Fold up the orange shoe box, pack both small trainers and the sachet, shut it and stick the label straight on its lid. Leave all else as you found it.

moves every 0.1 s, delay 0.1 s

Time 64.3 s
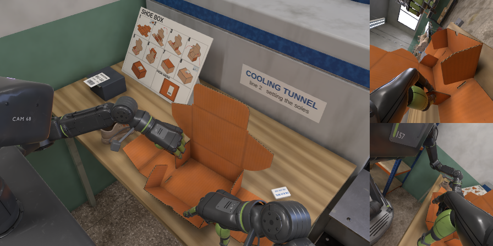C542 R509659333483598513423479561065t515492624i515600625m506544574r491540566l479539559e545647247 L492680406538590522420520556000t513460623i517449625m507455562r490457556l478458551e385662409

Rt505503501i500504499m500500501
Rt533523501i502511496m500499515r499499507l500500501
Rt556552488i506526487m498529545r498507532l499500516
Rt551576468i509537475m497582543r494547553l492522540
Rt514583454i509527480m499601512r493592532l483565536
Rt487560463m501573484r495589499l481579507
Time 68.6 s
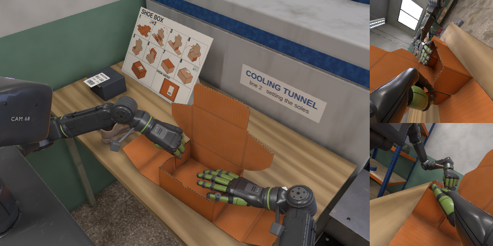C542 R524689367451587512427453549028t556604574i526641600m504653602r482645598l460623585e538662285 L492680406538590522420520556000t513460623i517449625m507455562r490457556l478458551e385662409

Rt497499504 L500502500t500504500i499497499
Rt497499504 L500498501t501511501i499487499m500501503r500501502l500501501
Rt497499504 L500496500t501524501i498472498m500501506r500503503l501502505
Rt498498504 L498486497499500501500t501520501m500501508r500502506l500501504
Rt499498503 L495470492497500502500i499487500m500501506r500501504l501502504
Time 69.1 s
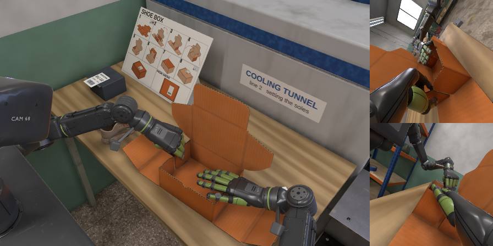C542 R524688367451587511427452549029t556604574i526641600m504653602r482645598l460623585e538662285 L491680406536591521419519556014t514473624i516433625m507456566r490459558l478460552e385662410

L487464496495501503500t501504500m500500505l501501504
Rt499498503 L477473507492502503500r500500502l501501504
R499509497t500498503 L469483518490503502500m500500502r500500502
Rt501498503 L464489525489504501500r500500502
L461492528489505501500r500500502
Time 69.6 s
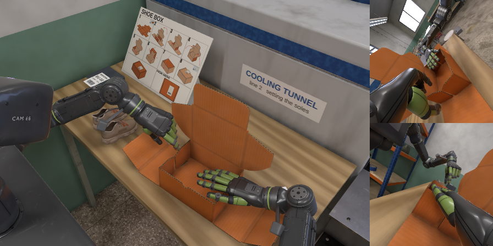C542 R524689367451587511427453549029t554604575i526641600m504653602r482645598l460623585e538662285 L482667408533594510420523555032t515486624i515420625m507456573r490460563l479461559e380655413

Rl500500501 L461493529489505502500r500500502
Rt498499503 L461493529489505502500
L462493528489505502500
Rl500498503 L471495522492504501500
Rl500497503 L486498510496502501500
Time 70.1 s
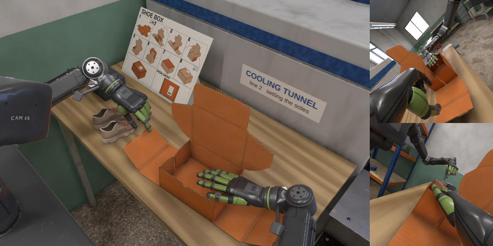C542 R524688367452587511427453549029t555604575i526641600m504653602r482645598l460623585e538662285 L461663422531594488424533557032t515486624i515420625m507457574r490460566l479461559e367649412

L497500502
Rt499499502l500499501
Rl500501498
Rl499502498
Rt498500502l499502497
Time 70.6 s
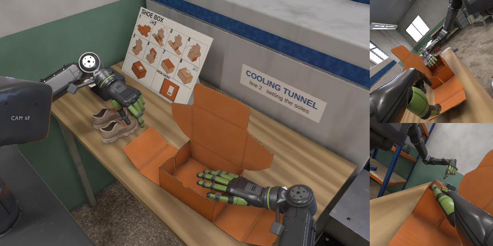C542 R524689367451587511427453549028t554604575i526641600m504653602r482645598l460621587e538662285 L457662424531594484425534557032t515486624i515420625m507457574r490460566l479461559e367648412

L501500499
Rt499499502l500500499
Rt499499502
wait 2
Lt500501500i500499500m500500501
Lt500506501i501492501m499499512r500501505l500500501
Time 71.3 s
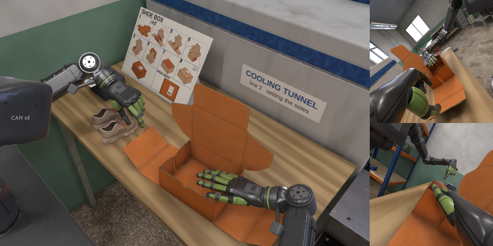C542 R524689367452587512427453549028t555604574i526641600m504653602r482645598l460622586e538662285 L457663425530594484425534557032t515486624i515420625m507457574r490460566l479461559e367648412

Lt500515501i503483501m498489532r499498527l502503512
Rl499502496 Lt500522499i505481500m498461546r497472550l499490538
Lt500519498i505484498m498441536r497439547l493458547
Li503491498m500458517r499441525l491437528
Rl500502496 Lm500477501r500467504l495450504
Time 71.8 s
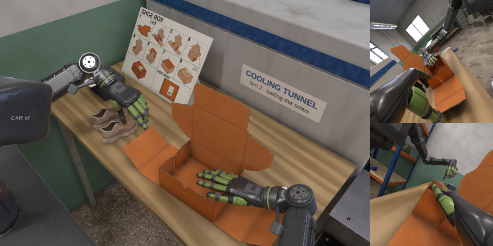C542 R524689367452587512427453549028t555604574i526641600m504653602r482645598l460623585e538662285 L457663425530594484425534557092t515510624i520397625m504409626r487418623l475436608e367648412

Rl500502495 Lm500490499r500486498l499475493
Rl500502496 Lr500493499l500490495
Rl499502495 L502498498497500498500
Rl499503494 L505496496492502493500
Rl499503494 L508494494489503489500
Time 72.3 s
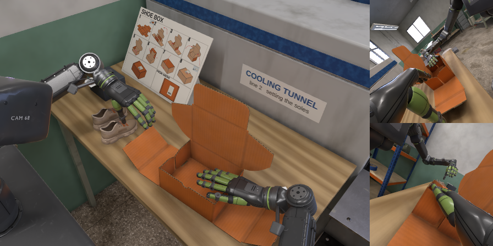C542 R524689367452587511427453549028t555604574i526641600m504653602r482645598l460624583e538662285 L457662424533592480426538556096t515512623i521395624m504394625r488394622l472396602e367648412

Rl499503493 L508493492487502489500
Rl499503494 L506502493489502491500
Rl499503493 L503519497493501493500
Rt500498502l499502494 L502531499495500495500e500516490
Rl499502494 L500536500496500496500e500515490
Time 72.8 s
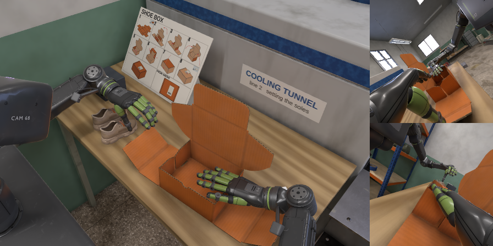C542 R524689367452587511427453549028t555604574i526641600m504653602r482645598l459628578e538662285 L461666421547580463436559549096t515512623i521394624m504394625r488394622l472396602e370657409

Rt499499502l499501495 L503532497
Rt503498502l499501496 L509525492501500500500
L516517487504500503500
Rt501498503l500498502 L520512484505500506500
Rt499498503l500497504 L521509482505500507500
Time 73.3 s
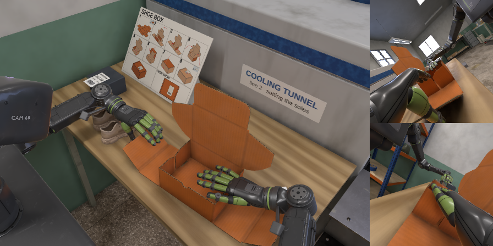C542 R524689367451587511427453550029t556604573i526641600m504653602r482645598l458629573e538662285 L465680418547581463437559550096t515512623i521394624m504394625r488394622l472396602e372663405

Rt497499503l500496505 L522510481506500507500
Rt496499504l500497504 L520509483505500506500
Rt496500504l501498504 L515509487504500505500
Rl501499504 L511508491503500503500t501500500
Rt496499503l501499503 L508504493
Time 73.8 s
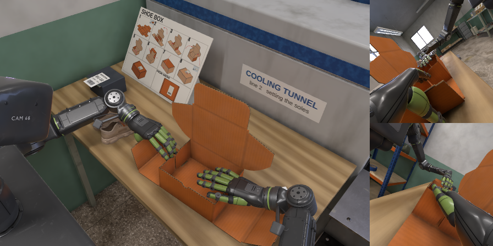C542 R524689367451587511427453549028t555604574i526642600m504653602r482645598l459625580e538662285 L474686410537588470431547555096t515512623i521394624m504394625r488394622l472396602e377664406

Rt497498503l501498503 L506502494
Rt497498503 L507502494
Rt497499503l500499502 L508498493502500503500t500497501r500499500
Rt499499503l500499502 L508491492506500508500t500496501
Rt499499503l500499502 L509486492509500512500i501499499
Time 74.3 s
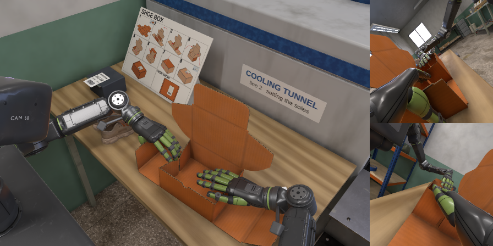C542 R524689367451587511427453549028t552604574i526642600m504653602r482645598l460624583e538662285 L477686408535590473429544555096t515514622i521395624m504394625r488394622l472396602e380665407

Rt497500503 L510486491511500513500t500495501
Rt496500503l500499502 L511486490511500513500t500494502i501498499
Rt497499502 L513484488510500513500i500495498
Rt497499502 L514482488506500508500t500493502
Rt499499502 L512480490499500498500t500492502i500493497r500500499
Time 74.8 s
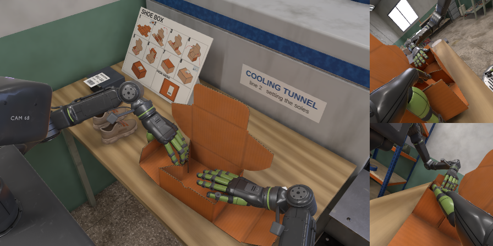C542 R524689367451587511427453549028t552605575i526642599m504653602r482645598l460623585e538662285 L482678404510599492422513561096t515516622i521398625m504394625r488393622l472396602e390657414

Rt499499502l500498502 L509479492493500492500t500491502e500500500
L508480493491500489500t500490503i500496499
Rl499499501 L509482492490500488500t501491502i500498499
Rl499500499 L510483491490500487500i500499500r500500501
L510484491489500487500t501493501
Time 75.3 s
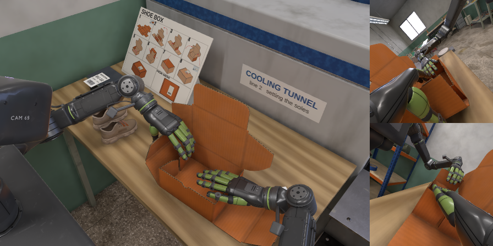C542 R524689367452587511427453549028t552605574i526642599m504653602r482645598l460622586e538662285 L487668400525595480425532558096t515512623i521394624m504394625r488393621l472396602e392657414

Rl500501499 L511485490489500487500t500497500
Rl500500501 L513487489490500488500
Rl500500501 L514489489491500489500t501500500
Rl500499500 L512492490493500492500
Rl500498501 L506496495497500496500
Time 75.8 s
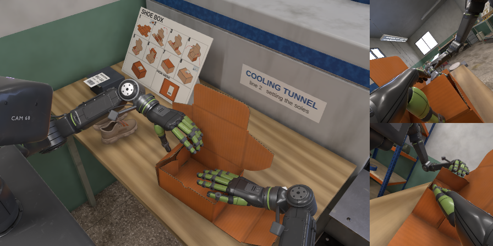C542 R524689367452587512427453549028t552605574i526642599m504653602r482645598l460623585e538662285 L494661395543584466434555551096t515509623i521394624m504394625r488393622l472396602e394663410

Rl500500499
Rl500501497
Rl499502496
Rl499502496
Rl499502496
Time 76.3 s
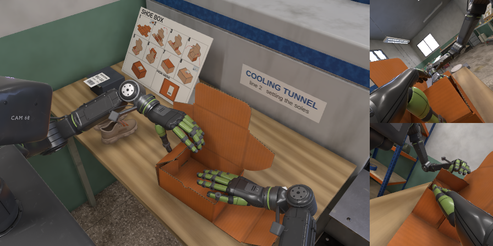C542 R524688367452587512427453549028t552605575i526642599m504653602r482645598l460621588e538662285 L495660394546581464436558550096t516513622i521394624m504394625r488393622l472396602e394664409

Rl500502495
hold
Rl500501496 Lt499495501
hold
Rt499499502
Rl500500501
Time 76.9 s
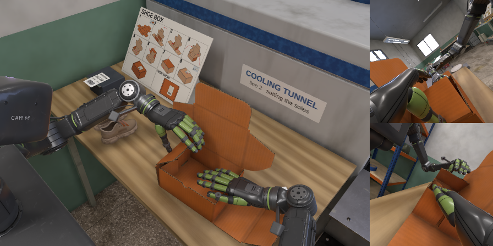C542 R524689367451587511427453549028t552605574i526642599m504653602r482645598l460624582e538662285 L495660394546582464436558550096t516513622i521394624m504394625r488393622l472396602e394664409

hold
Rl500499502
hold
Rl500499502 Lt499495501
hold
Rl499499502
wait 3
Rl500499501 Lt498495501
hold
Rl501499501
Rl501499502
Rt499499503 Lt499494501
Rl500499501
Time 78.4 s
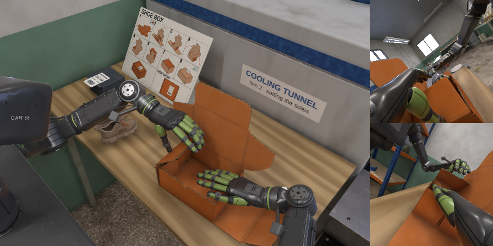C542 R524689367452587512427453549028t552605574i526642599m504653602r482645598l460623585e538662285 L495660394546581464436558550096t515513622i521394624m504394625r488393622l472396602e394664409

L499499500499500499500t499484504i500510501m500507500r500507500l500505503
L488494508497500496500t500479503i500516501m500512500r500512500l501508504
L475489518495500494500t500482502i500514501m500512500r500511499
L467490525496500495500i500510500m500512500r500510499l500508503
L465494527497500496500t500501499i500505500m500505500r500510500l500507503
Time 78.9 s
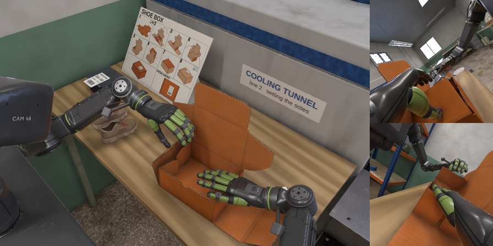C542 R524689367452587511427453549028t552605574i526643598m504653602r482645598l460622586e538662285 L488657399550577461439564547070t515493625i521410626m504406625r488406621l473404606e390665408

L465497527498500497500t500500499i500503500m500505500r500506500l500507503e474493500
L465499528499500498500m500501500r500503500
Rl499500500 L466501528499500499500t501491500i500505500m500503500r500501500
L467506526498500499500t500499500i500500499m500501500l500501500
L468512525498500499500i500499500m500502500l500498499
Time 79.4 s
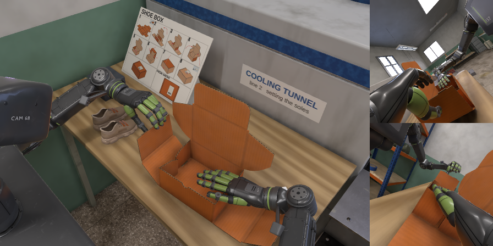C542 R524689367451587511427453549028t552605574i526643598m504653602r482645598l460622586e538662285 L470656414554573458442568545059t515489624i521417625m504413625r488414621l472412610e376662407

Rt499499502l500501500 L472518522499501499500i500498500l500499499
L478526518499501499500l500501500
L485533512499500499500l500501500
Ri500502498l500499501 L496538503500500500500e500509492
L508537494e504511493
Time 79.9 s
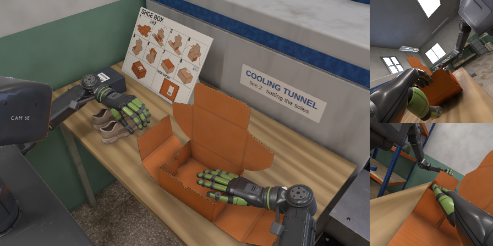C542 R524689367452587512427453549028t552605574i526643598m504653602r482645598l460623585e538662285 L457669423556570456444571543062t515492624i521415625m504414625r488414621l472412609e371664404

Ri501502497l500499501 L518525486
Ri500501499l500500499 L523510481
Ri500499501l500501499 L524496480
Rl500500499 L523489481
Ri500499500 L523487481
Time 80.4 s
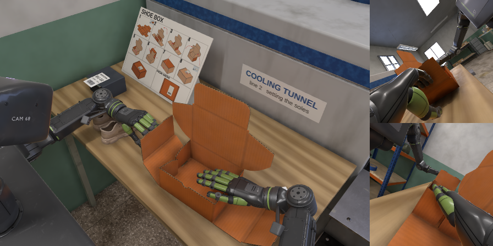C542 R524689367451587511427453549029t552605574i527644597m504653602r482645598l460624584e538662285 L467677415555571456444570543062t515492624i521415625m504414625r488414621l472412609e375669401

Ri500499500l500499501 L524487481
Ri500500499l500499501 L525489480502500502500
Ri500501500l500499501 L526492479504500505500
Ri500501500l500499501 L526495478505500506500
Rl500499501 L526499478505500507500e514495507
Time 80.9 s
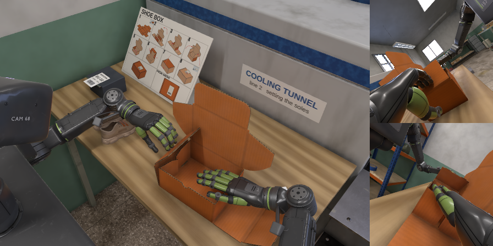C542 R524689367451587511427453549029t552605574i527644596m504653602r482645598l460622585e538662285 L480672405552575459441566546061t515492624i521415625m504415625r488414621l472412609e381670402

L525504479507500509500
Rl500499502 L523508481509500511500
L517510486510500513500
L510509492510499513500
Rl499501499 L504505497507499508500
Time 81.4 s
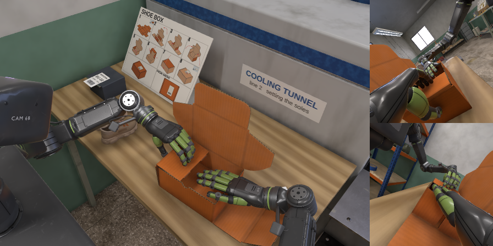C542 R524689367452587512427453549029t552605574i527644597m504653602r482645598l460622586e538662285 L491676397536589471430546555063t515493624i521415625m504414625r488414621l472412609e390667407

hold
Rt498499502 Lm500501501
Rl500501499 Lt500498501
L500501500t501491500i500504500m500502500r500506500l500506500
Rt499499502l500499501 L501502500501501501500i500505500
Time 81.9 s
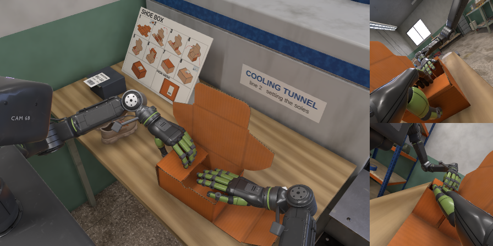C542 R524689367452587512427453549029t551605574i527644597m504653602r482645598l460624584e538662285 L491677397532592475427540556063t515493624i521415625m504414626r488414621l472412609e392665409

Rt500499502 L501502501502501503500
Rl500499501 L502502500503501504500m500502499
L501502499503501504500t499493500i500505500m500503500r500502500l500501500
L501502499503500503500t499493500r500502500l500502500
L501503499503500503500t499493500i500505500m500502500r500503500l500503500
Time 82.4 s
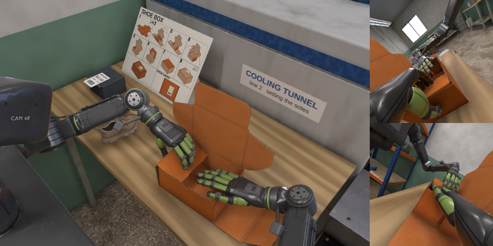C542 R524689367452587511427453549029t552605574i527644597m504653602r482645598l460623585e538662285 L491678397526594479426534558057t516489624i521417625m504416625r488420621l472418609e394663410

L501503499503500503500m500502500
L501503499503500503500
L501503499502500504500
Rl501499501 L500503500502500504500t499493500i500505500m500502500r500502500l500502500
L500503500503500503500m500502500
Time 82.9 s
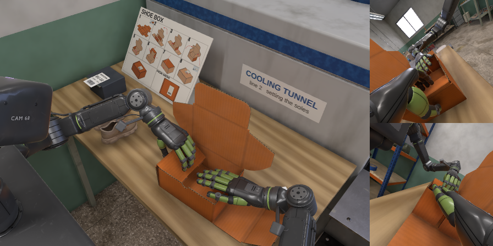C542 R524689367452587511427453549029t552605574i527644597m504653602r482645598l460623585e538662285 L491679398520597484424525560051t515486624i521420625m504419625r488423621l472421609e396662411

L500502500503500503500i500505500m500503500r500503500l500502500
L500502500503500504500t500494499i499506499r500503500l500502500
L499503500503500504500t500494499m500503500r500501500l500502500
L499503501503500503500t500494499i500506499r500501500l500502500
Rl499499501 L499503501503500504500
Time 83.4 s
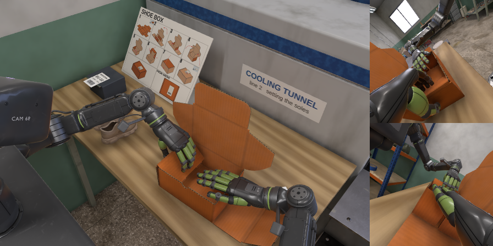C542 R525689367452587511427453549029t552605574i527644597m504653602r482645598l461623585e538662285 L491680398514599489423517561046t515482624i521422625m504421625r488425622l472425609e397660412

L498504501503500504500
L498504502503500504500r500502500
L498504502503500504500
L498502501503500504500t500497500i499507500m500504500l500502500
Rl500501500 L498502501503500504500t500496500i499506500
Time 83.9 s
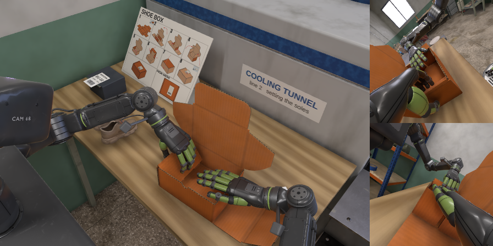C542 R525689367452587512427453549029t552605574i527644597m504653602r482645598l460622585e538662285 L490682398507600495422509562040t515478624i522424625m504422625r488426622l472425609e399658413

L498502502503500504500l500502500
L498501502503500504500t500496499i500506499m500503499r500501500l500503500
Rt499499503l500500499 L498501502503500504500m500504499
Rl500499500 L498501502t500498500i500506499
Rt498499503l500500499 L497501502r500501500
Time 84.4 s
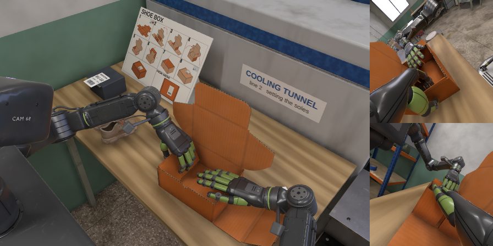C542 R525689367452587512427453549029t553605574i527644597m504653602r482645598l460624585e538662285 L489683399501600500422501562032t515473623i521426625m504426625r488427622l472429609e402657414

Rl500499501
Rt496500502 L497500503
Rt496500502 L496500503
Rl500499502 L496501503500500501500
hold
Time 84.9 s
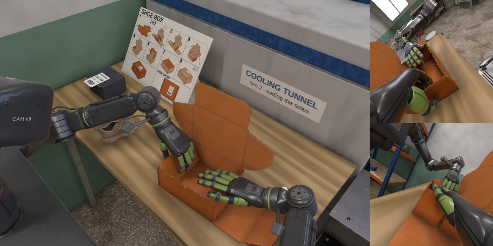C542 R525689367451587512427453549029t552605574i527644597m504653602r482645598l460623585e538662285 L489683399500600500422500562031t515472623i521426625m504426625r488427622l472430609e401657414

L497501502
R499499500500500500500t496500503 L499499500500500500500
hold
Rt498499502 Lt500498500i500506500m500503500r500501500l501502500
Rt501499501l500501499 Lt500495499
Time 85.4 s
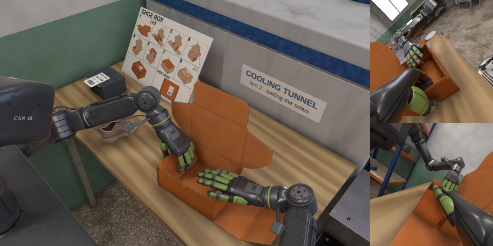C542 R525688367452587512427453549029t550605576i527644597m504653602r482645598l460622586e538662285 L489683399500600500422500562030t515473624i521428625m504428625r488428622l472430609e401657414

Rt502498501 Lt500494499i500506499m500502500r500501500l500502500
Rt503499500 Lt501492498i500507498m500504499r500501500l500502500
Lt501491498i500508498r500502500
Lt501491498
Rt501500500 Lt501490497i499509498m500504499r500502500
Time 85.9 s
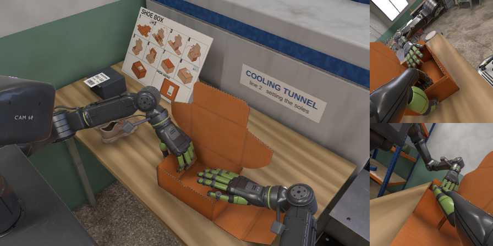C542 R525688367451587511427452549029t551604575i527644597m504653602r482645598l460623585e538662285 L489683400500600500422500562027t515471623i521430625m504429625r488430622l472433609e401657414

R499504497 L498501500499500501500t501489497l500501500
R498509496499500499500t500500499 L497506501496501503500t501488497i499510498r500502499
R498511495498501499500 L496510501493502506500t501487497i500510498m500505499r500502499
R498511496t500499501 L496512501492502507500t501488497i500511498
R499511496498500500500t502498502l500499500 L497514500492501505500t501488496i500511497m500505499l500501500
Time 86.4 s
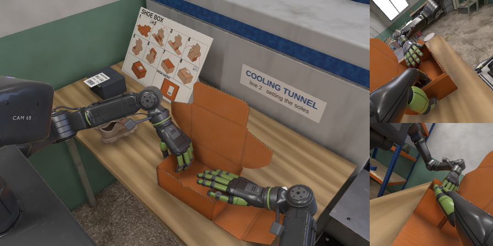C542 R525689367452587512427453550027t549606573i527644597m504653602r482645598l460623585e538662284 L488685400495600493423500563020t515467623i520432625m504432624r488432621l472434609e402657414

L497515500493500500500t501488496i500511498m500505499l500502500
Rt501499502l500500499 L497515500494499496500t501487496r500501500
L497516500495499495500t501486496i500510498
Rt501498503l500501499 L498514499496499496500t501485495i500511497m501504499r500501500l500501500
Rl500499501 Lt502484494i500511496m500504499r500501500l500502500
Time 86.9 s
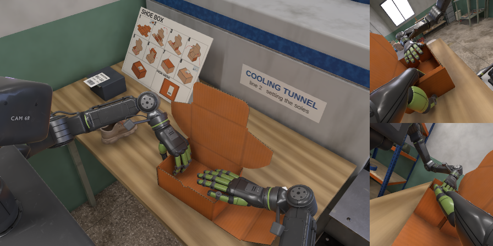C542 R525689367452587511427453550027t549607573i527644597m504653602r482645598l460623584e538662285 L487689400499598482422511562012t516463622i521437624m504436624r488433621l472436609e400660412

Lt502483494i499511497r500501500
Rt502498504 Lt502482493i499511496m500504499r500501500
Rl500501499 Li499512496r500502500
R498509497t501497504 L499508498t502481492
R498505497t498498503 L499503498t501485495i500509498m500502500
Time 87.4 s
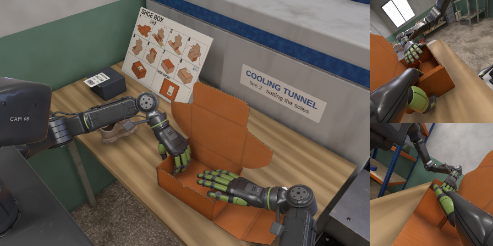C542 R524689367452587511427453550028t551606574i527644597m504653602r482645598l460624583e538662285 L487689400500598482423511562010t516463622i521438624m504438623r488435621l472438609e400661411

R499503497t500498503 L500500498t501490497i500507498m500501500
R499503497t504497503l500500501 L500500498t501492498i500506499m500501500
Lt500494498i500505498
Rl500498503 Lt500495499i500505499m501500500
Rt502498501l500497504 L499503498t500496499i500504499
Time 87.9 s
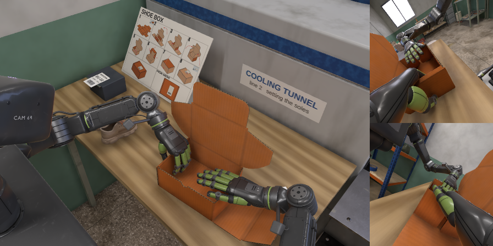C542 R525688366452587510427454550029t550605576i527644597m504653602r482645598l460624584e538662284 L487689400499598481422511562012t516464622i521437625m504437624r488436621l472438609e400660412

L499506498r500499501
Rt502499500 L499509498t501494499i500505499m499502500l500501500
Rt502500500l500497503 L499511499m499501500
Rl500499500 L499514499t501494499r500501500
Rt501500500l500500499 L499517499500500503500t499495499
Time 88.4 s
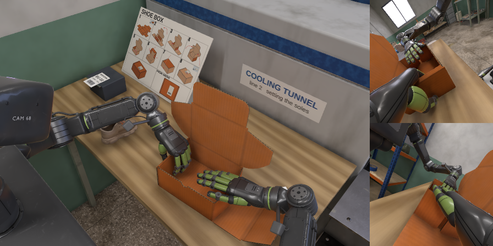C542 R525688366452587510427454550029t550605575i527644597m504653602r482645598l460620588e538662284 L487690400501598482423512562013t517465623i521438625m504437624r488435622l472439609e399661411

Rl500501499 L498519498500500504500
Rt501499500l500502499 L498521498500500506500r500501500
Rt501499500l500501499 L498522498499500506500
Lt499493498i500502500m500502500l502501500
Lr500501500
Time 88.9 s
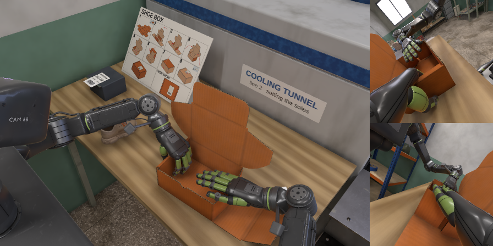C542 R524688366452587510427454550029t551605574i527644597m504653602r482645598l460622587e538662284 L488691400499599488423507564011t517466624i521442624m504437624r488437621l470439609e401661411

Rt502499501
Rt501499501l500502497
Rt502499502l500503496
Rt500499502 Lr500501500
Rl500503495
Rt498500501l499503495
Rl499503495 L497516498t500485495i499505498m500502499r500502499
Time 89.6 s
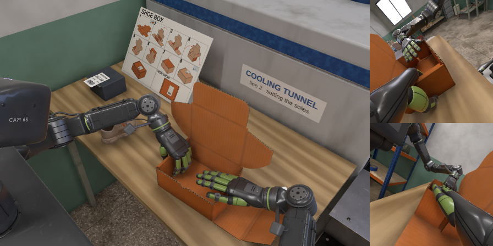C542 R524688366452587510427454550029t552605574i527644597m504653602r482645598l461621587e538662284 L488691401499599489423507564010t517466623i521442624m504439624r488438621l471440609e401661411

Rl499503494 L497512498494499504500t502473488i499512495m500505498r500503499
Rt499500501l499503494 L497508498493499503500t503466483i499516493m501507497r500504499
Rl499504493 L497504498493499502500
Rl499504493 L497500498493499501500t504465482i499517493m500506498r500502499l502502500
Rl499504493 L498496498t504464481r500502500l502503500
Rt498499502l499503493 L498495498494498500500t504464481i500517493m500506498l501503500
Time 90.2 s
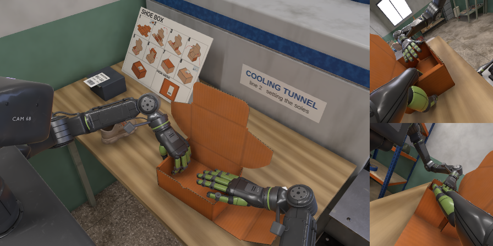C542 R524688366452587510427454550028t553605573i527644597m504653602r482645598l460625583e538662284 L487691400499599486423508564004t516463623i520445624m504444623r488443620l471441609e400661412

Rl499503493 L499499498t505463480i501519491m501507497r500501500l501503500
Rl499503493 L499501499495498500500i500520491m501508497r500502500
Rl499503493 L500501500
Rt500499502l499503493
Rl499502494 Lr500502499
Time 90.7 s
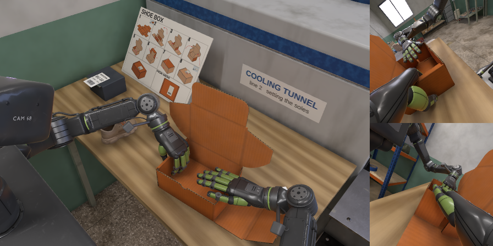C542 R524688366452587510427454550028t551605574i527644597m504653602r482645598l459628578e538662284 L487690400499599484423510564003t516463624i520445625m505445624r488445620l472445609e400661411

Rl500501495
Rl500501496
Rt499499502l500501495
Rl501497505
Rl501495509 L499500500t503468484i500516493m500505497r500500501
